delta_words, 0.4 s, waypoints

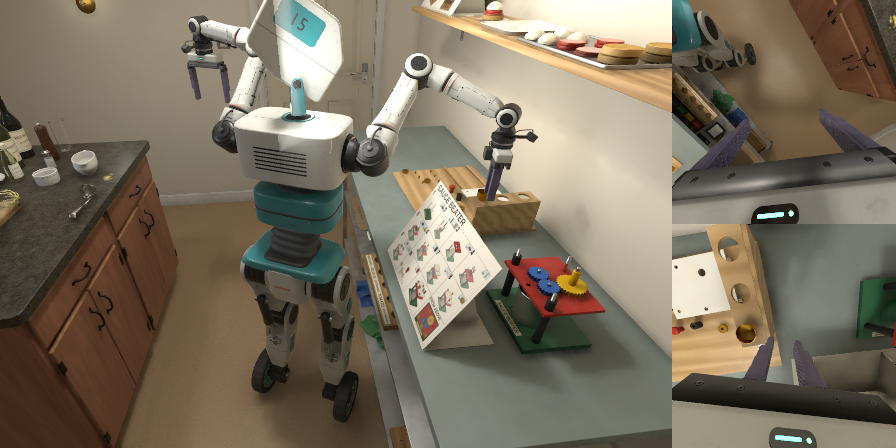R 499 635 1105, 0 100 0, -16 0 -99, 36. L -495 451 1562, 0 100 0, -94 0 35, 128. Base. Camera 835, 0 56 83, 100 1 0

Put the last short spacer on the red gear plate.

R right 3 down 32 away 159 tipaway 0 L right 0 tipaway 0 B500500500
